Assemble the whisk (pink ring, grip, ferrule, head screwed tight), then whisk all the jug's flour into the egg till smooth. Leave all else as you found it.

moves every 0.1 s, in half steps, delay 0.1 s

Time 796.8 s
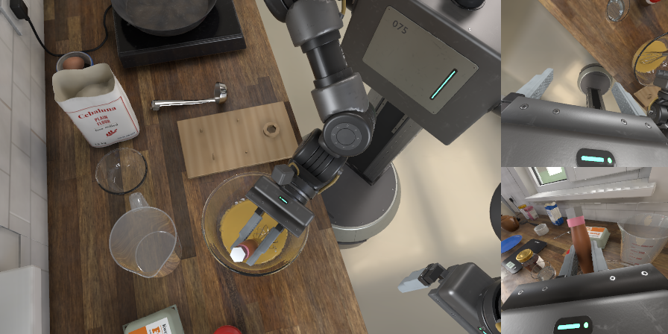C565 R501655278438526426423499564024e521594369 L569631255500600500431500572110e619571294

R431498543e475470537
R474500569e482466537
R521500567e505472519
R550502524
R550500479
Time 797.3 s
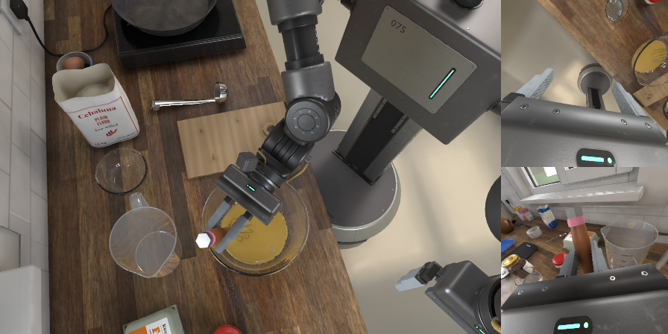C565 R489656285439525425423500563024e518588376 L568631255500600500431500572110e619571294

R511500455
R468500459
R441498501
R441494548
R478492574
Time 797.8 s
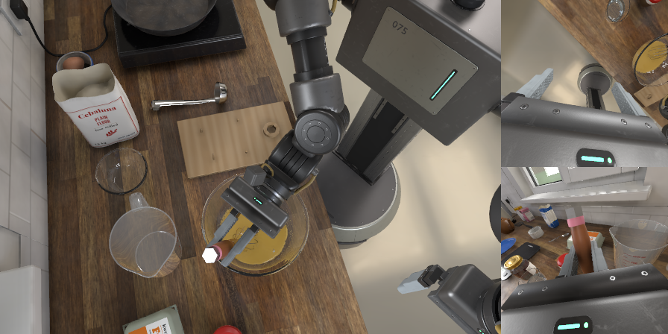C565 R489656280438526426423500564024e519591373 L569632254500600500431500572110e619571294

R523494573
R571498546
R595498509e555500465
R590500460e554522450
R561500422e530542448
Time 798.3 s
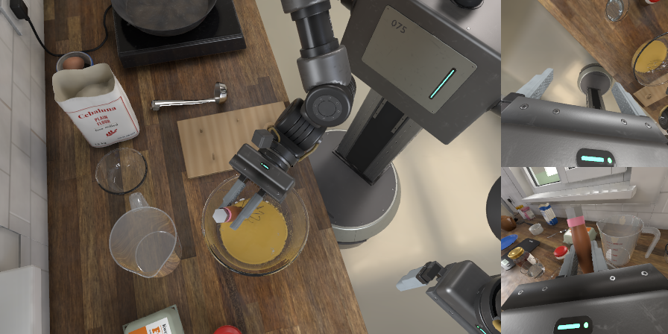C565 R495655295439526425423500563024e521585377 L569631255500600500431500572110e618571294

R506500406e491552463
R456500416e467544485
R417500454e471512509
R403498502e486476525
R423494556e480456544
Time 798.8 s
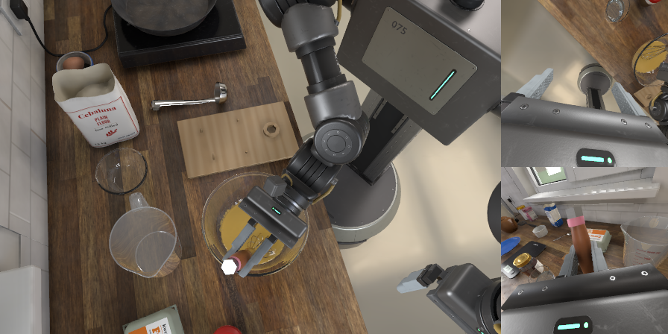C565 R496656275438526426423500564024e521595369 L569632255500600500431500572110e618571294

R459496592e471454555
R514498595e495460538
R558500577e517476511
R589498527e537500478
R597498475e540526453
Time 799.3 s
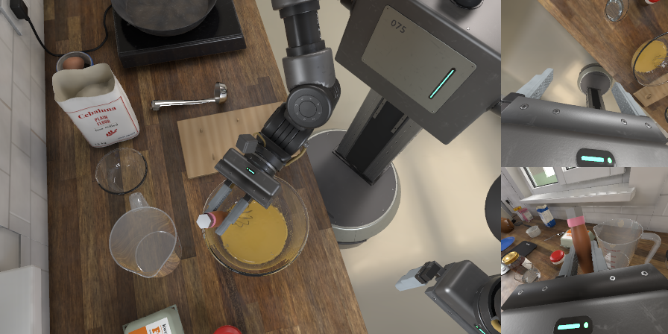C565 R491655294439526425423500563024e518585379 L568631255500600500431500572110e619571294

R568500430e532538450
R523502406
R466500414
R425498441e470520500
R405496492e464492524
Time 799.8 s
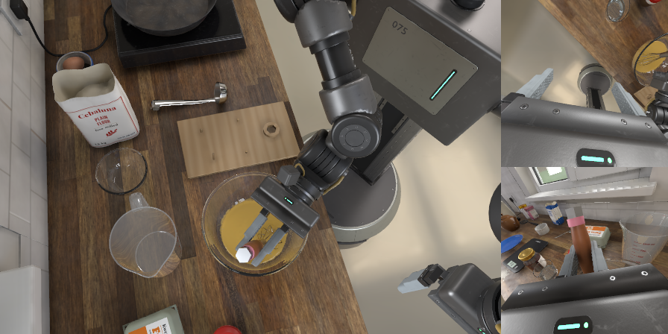C565 R502655277438526426423500564024e524593369 L569631255500600500431500572110e618571294

R412496543e469466543
R450496583e476454551
R498496599e491456546
R549498580e521466516
R585498545e533492486
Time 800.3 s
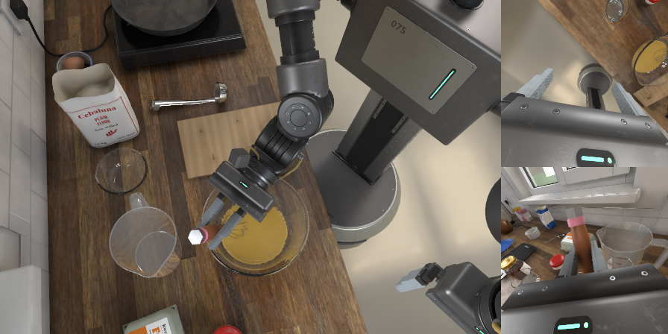C565 R486655286439525425423500563024e517586378 L568631255500600500431500572110e618571294

R595498486e530524459
R580500447e535536451
R547502455
R517500483500500500500
hold
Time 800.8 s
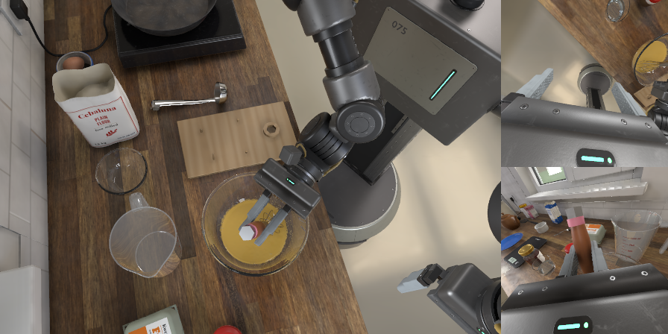C565 R506655287438526426423500564024e526589371 L569632254500600500431500572110e618571294

hold
hold
hold
R501500497
hold
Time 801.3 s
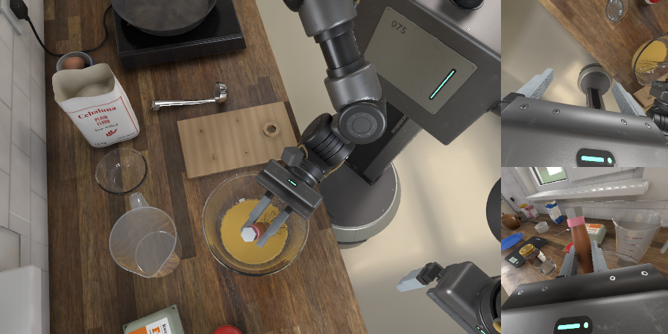C565 R506655287438526426423500564024e526589371 L569631255500600500431500572110e618571294

hold
hold
hold
hold
hold
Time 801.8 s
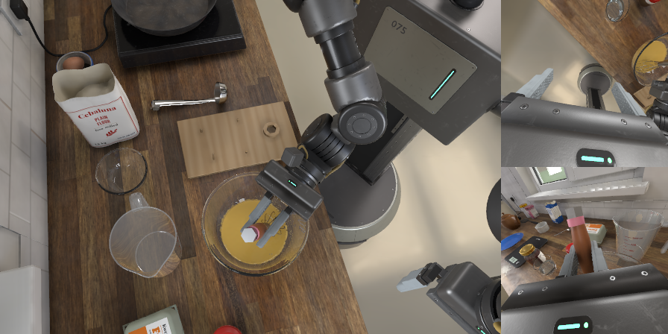C565 R506655287438526426423500564024e526589371 L569631255500600500431500572110e618571294

hold
hold
R500500500
hold
hold
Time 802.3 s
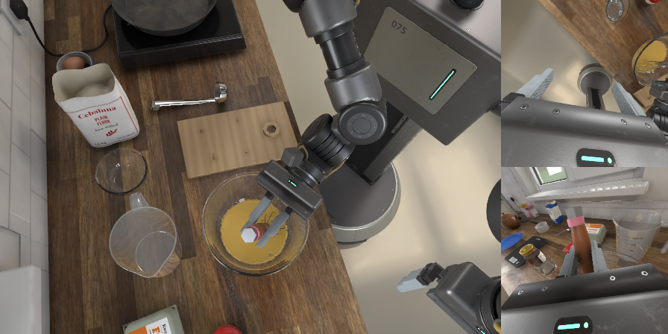C565 R506655287438526426423500564024e526589371 L569631255500600500431500572110e618571294

hold
hold
hold
hold
hold
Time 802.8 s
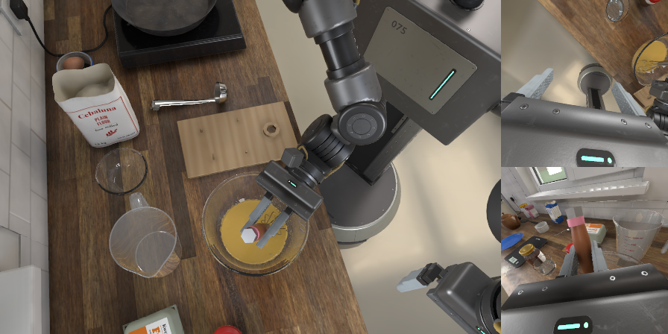C565 R506655287438526426423500564024e526589371 L569631255500600500431500572110e618571294

hold
hold
hold
hold
hold
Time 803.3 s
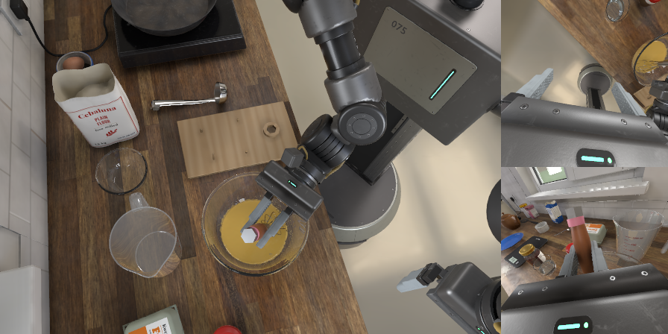C565 R506655287438526426423500564024e526589371 L569631255500600500431500572110e618571294

R479482495
R459466492
R450458491
R455454493
R471438496
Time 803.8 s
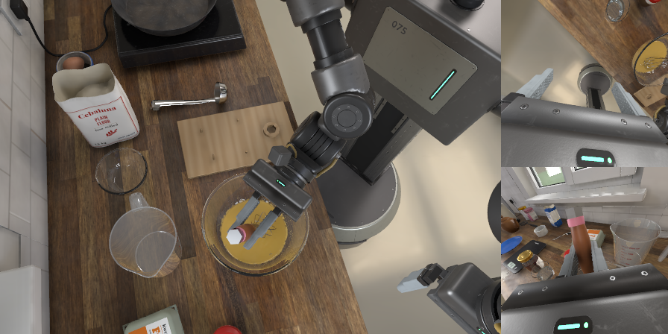C565 R499650285438526426423500564024e521587375 L569631255500600500431500572110e618571294

R489424498
R499416498e523452534
R506420504501500497500e546440536
R538460528516502479500e542444540
R571502553530504461500e527456543
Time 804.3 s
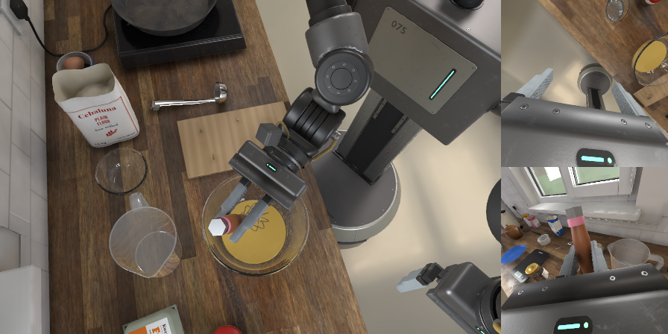C565 R495631284439527426423500564024e523576385 L569631255500600500431500572110e618571294

R588520565537506450500e515466539
R592522570540506447500e507474536
R588518576541506449500e498480535
R583514585541504449500e488484536
R569510594540504447500e474488539
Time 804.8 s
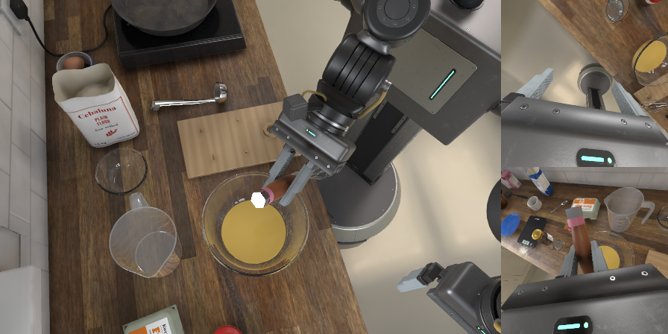C565 R517634301456570444428511569024e527567396 L569631255500600500431500572110e618571294

R555504603540506447500
R543500610540506447500
R534500613543504448500
R522508616543504448500
R512518613540506447500
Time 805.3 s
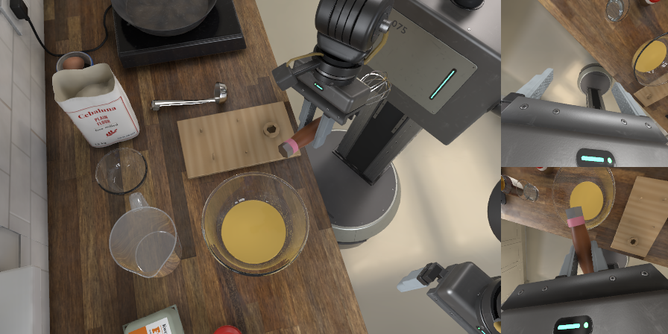C565 R531635325491596472437516576024e517566407 L569631255500600500431500572110e618571294

R497534606542506446500
R486546599543506448500
R478560585541506449500
R477570575541506449500
R482578560541504449500
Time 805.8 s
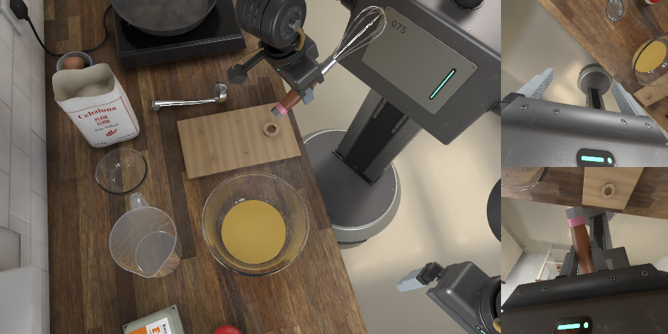C565 R531642353537593507448515584024e495579416 L569631255500600500431500572110e619571294

R488584547541504449500e444584480
R492590535541504449500e457580471
R496588525539506449500e465584464
R499580515535506455500e471586462
R502568510529504464500e478580463
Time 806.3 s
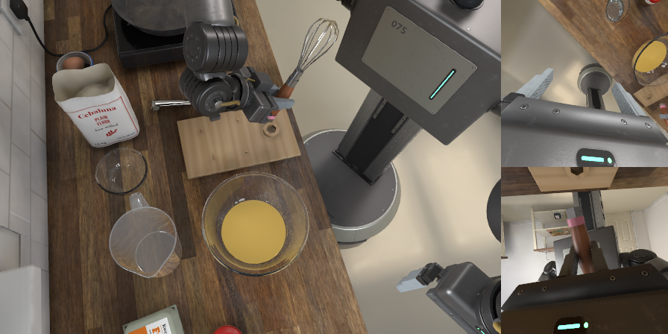C565 R527666367578552535457504590024e480602410 L569631255500600500431500572110e619571294

R502550506519502476500e486560473
R503534501510502486500e493538488
R503522501
R501516502502500499500
R500508500
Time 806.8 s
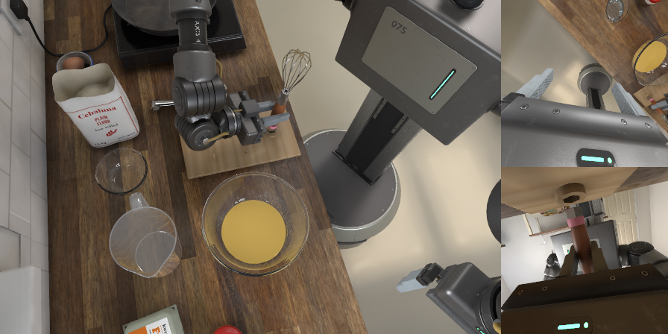C565 R527679368587529539459498591024e477616404 L569631255500600500431500572110e619571294

hold
hold
hold
hold
hold
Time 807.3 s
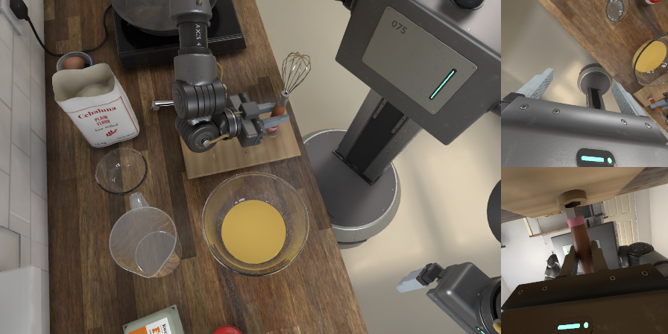C565 R527680368587529540459497591024e477616404 L569631255500600500431500572110e619571294

hold
R499498503
hold
hold
hold
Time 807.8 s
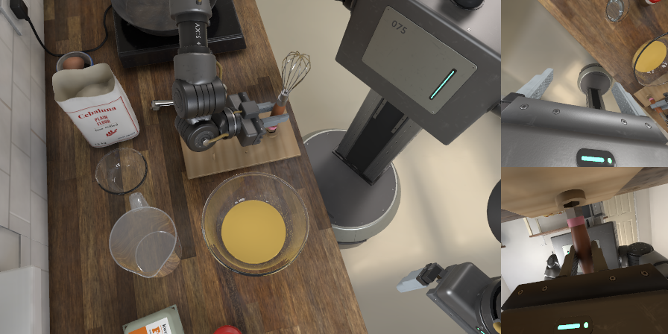C565 R527680368587529540459497591024e477616404 L569631255500600500431500572110e619571294

hold
hold
hold
hold
R500502500
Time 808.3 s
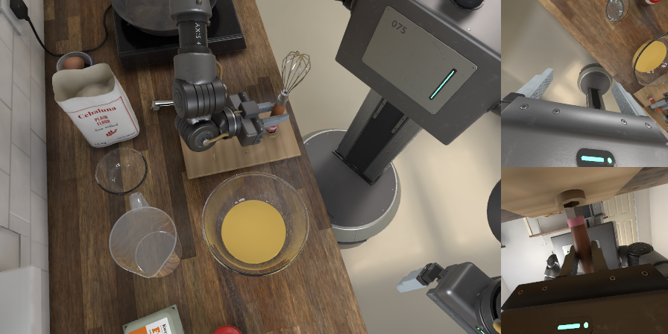C565 R527680368587529540459497591024e477616404 L569631255500600500431500572110e619571294

R502506499
R503508501
R503504501
R505500502
hold
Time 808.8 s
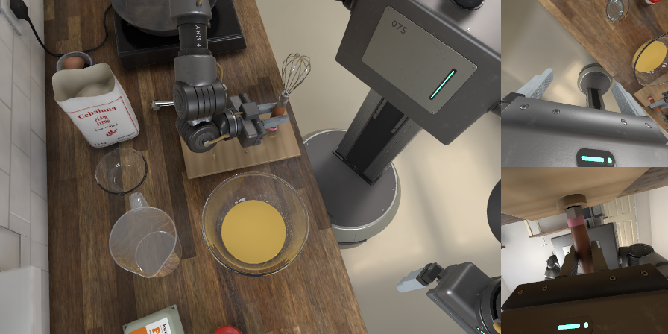C565 R527681368587529540459497591024e477617404 L569631255500600500431500572110e619571294

R503500501500500496500
R496498500502500489500
R492498496503500484500
R490500497503500486500
R493502498502500489500
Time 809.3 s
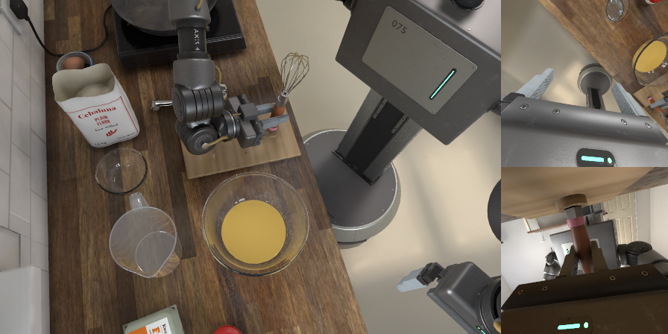C565 R527681368588524540459499591024e476620403 L569631255500600500431500572110e619571294

R496506500502500493500e495514504
R497508499
R497508499
R499506498500502500500
hold
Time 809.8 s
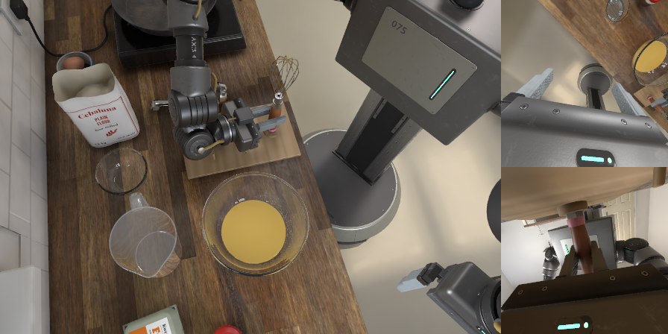C565 R526682368590517541459500591023e476623402 L569631255500600500431500572110e618571294

R500504500
hold
hold
R500502500
hold
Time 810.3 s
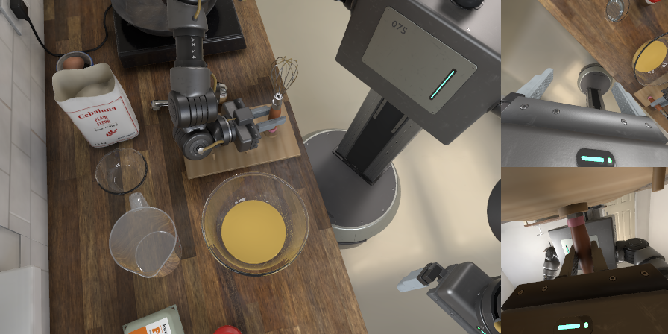C565 R526682368590517540459500591023e476623403 L569631255500600500431500572110e618571294

hold
R500500500500500500500
hold
hold
hold
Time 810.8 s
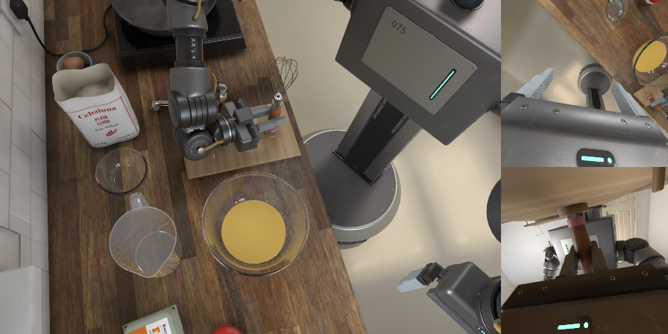C565 R526682368590516540459500591023e476623403 L569631255500600500431500572110e618571294

R500500500500500500500
hold
hold
hold
R500500500500500500527
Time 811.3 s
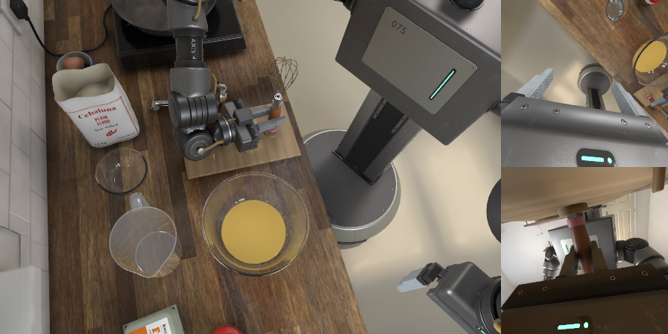C565 R526682368590516541459500591023e476623402 L569631255500600500431500572110e618571294

hold
hold
hold
hold
hold
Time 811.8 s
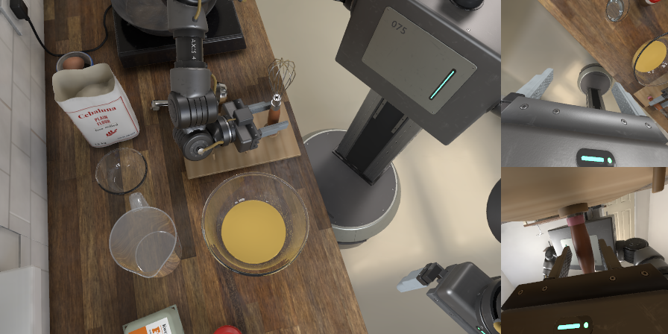C565 R526683368590516541459500591050e476623402 L569631255500600500431500572110e618571294

R495498498
R477496489499502503500
R456492480499502503530e504492494
R446482475e503496497
R447470477e501498497
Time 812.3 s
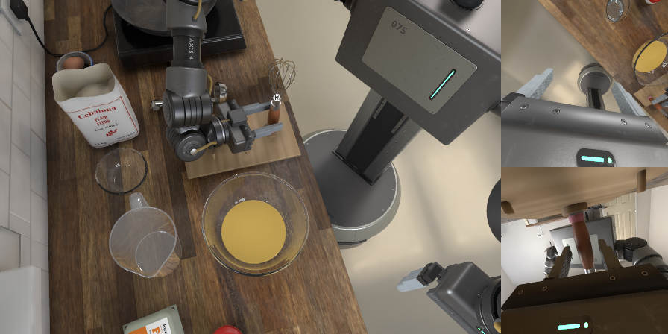C565 R523682366590517540460500592050e476622402 L569631255500600500431500572110e618571294

R449452478e496500506
R456444480e493502515
R475462490e493504511
hold
hold
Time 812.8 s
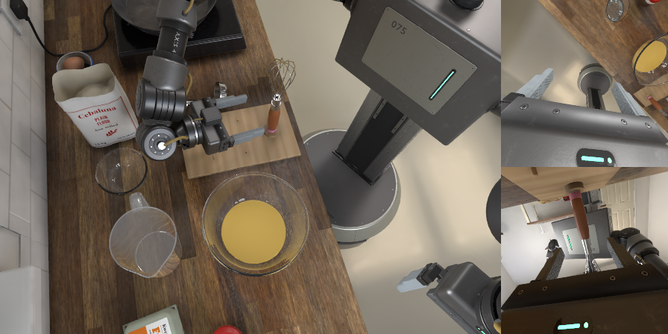C565 R509671360590518540460500591080e476621403 L569631255500600500431500572110e618572294

hold
R500500500
hold
hold
hold
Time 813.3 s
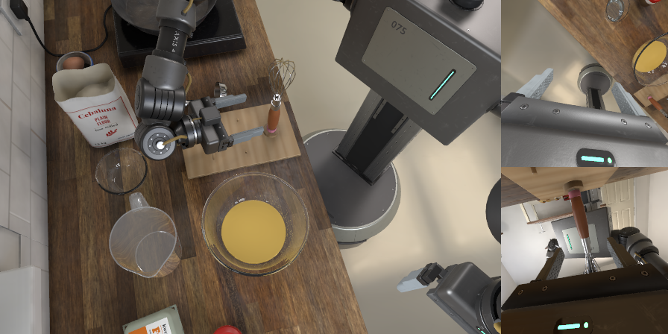C565 R509671360590517540460500592080e476622403 L569631255500600500431500572110e618572294

hold
hold
hold
hold
hold
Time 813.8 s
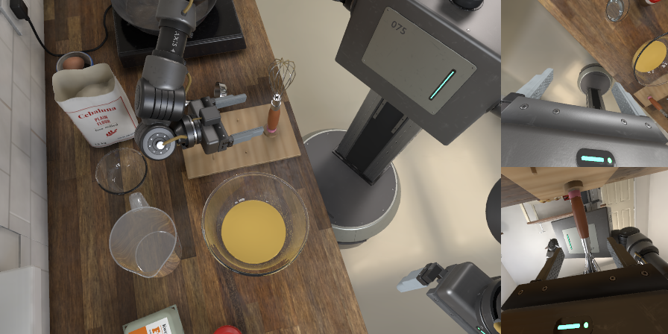C565 R509671360590517540460500592080e476622403 L569631255500600500431500572110e618572294

hold
hold
hold
hold
hold
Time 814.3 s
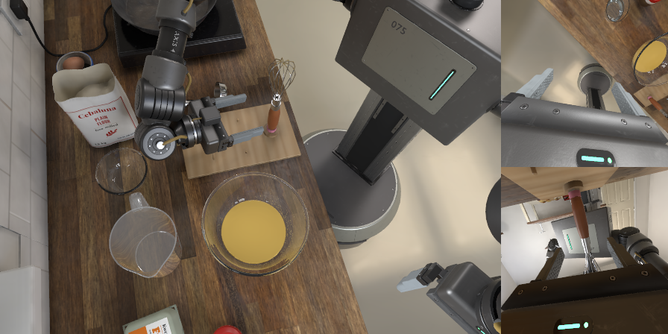C565 R509671360590517540460500592080e476622403 L569631255500600500431500572110e618572294

hold
hold
hold
hold
hold
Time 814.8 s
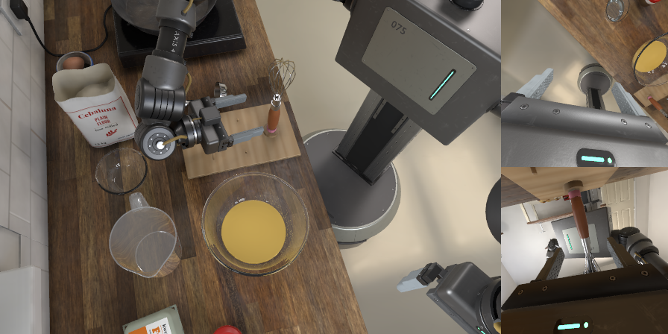C565 R509671360590517540460500592080e476622403 L569631255500600500431500572110e618572294

done
